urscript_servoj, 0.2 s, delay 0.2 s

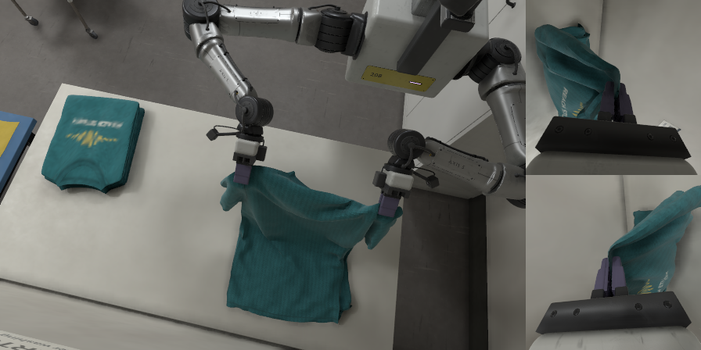R joints 124 79 -119 126 49 -53 -28, 528 -390 334, 85 0 -53, -53 0 -85, 3. L joints 92 17 -85 116 36 -100 2, 530 -12 333, 85 0 -52, 52 0 85, 4. Torso joints 305. Base. Camera 794 -305 1138, -34 -4 -94, -21 98 3
servoj([2.1573, 1.3836, -2.0808, 2.1934, 0.8483, -0.9218, -0.4867]) # right
rq_move(247) # right
servoj([1.6114, 0.2927, -1.4914, 2.0296, 0.6250, -1.7512, 0.0389]) # left
rq_move(244) # left
set_torso([0.305])
set_base([0.000, 0.000, 0.0000])

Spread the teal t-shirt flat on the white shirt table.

servoj([2.1576, 1.3837, -2.0807, 2.1934, 0.8499, -0.9221, -0.4877]) # right
rq_move(255) # right
servoj([1.6117, 0.2928, -1.4912, 2.0296, 0.6261, -1.7515, 0.0386]) # left
rq_move(255) # left
